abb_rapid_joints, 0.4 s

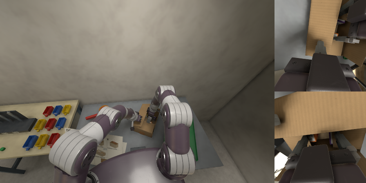R joints 15 48 49 62 17 26 -83, 447 -260 102, -2 14 -99, 79 -60 -10, 94. L joints -38 38 64 47 55 14 -50, 426 -149 145, 17 -38 -91, -60 -77 21, 0. Torso joints 865. Base. Camera 19 -21 961, 66 -18 -73, -26 -97 0
T_ROB_R: MoveAbsJ [14.7,47.6,49.1,61.8,17.5,25.6,-83.2], vmax, fine, tool0;
T_ROB_R: g_MoveTo 94.0;
T_ROB_L: MoveAbsJ [-37.7,38.2,64.4,47.1,55.4,13.9,-50.0], vmax, fine, tool0;
T_ROB_L: g_MoveTo 0.0;
Set_torso [865.0];
Set_base [0.0,0.0,0.0];

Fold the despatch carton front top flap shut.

T_ROB_R: MoveAbsJ [15.6,39.3,50.3,67.1,17.7,27.1,-84.2], vmax, fine, tool0;
T_ROB_L: MoveAbsJ [-38.6,43.4,65.4,41.5,57.5,13.5,-51.3], vmax, fine, tool0;
T_ROB_L: g_MoveTo 0.4;
Set_base [-0.1,-0.2,0.0];
